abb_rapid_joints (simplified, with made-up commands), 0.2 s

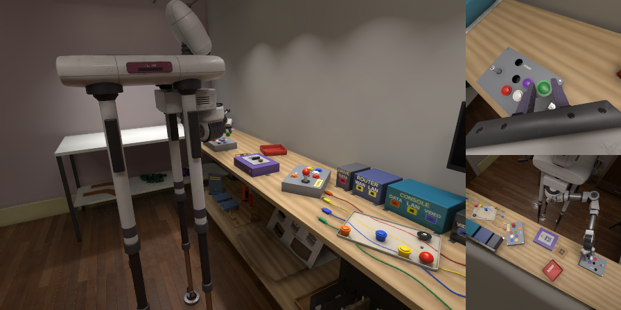R joints -112 105 102 103 111 43 -51, 590 546 130, 49 47 -73, 70 -71 0, 31. Torso joints 590. Base. Camera -168 -1051 525, 42 85 -31, 89 -45 -3
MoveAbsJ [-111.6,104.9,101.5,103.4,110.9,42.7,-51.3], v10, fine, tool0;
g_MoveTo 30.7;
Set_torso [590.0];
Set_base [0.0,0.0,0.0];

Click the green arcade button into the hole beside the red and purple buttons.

MoveAbsJ [-110.9,102.9,102.9,96.3,111.2,42.5,-50.2], v300, fine, tool0;
g_MoveTo 0.0;
Set_base [0.1,0.0,0.0];
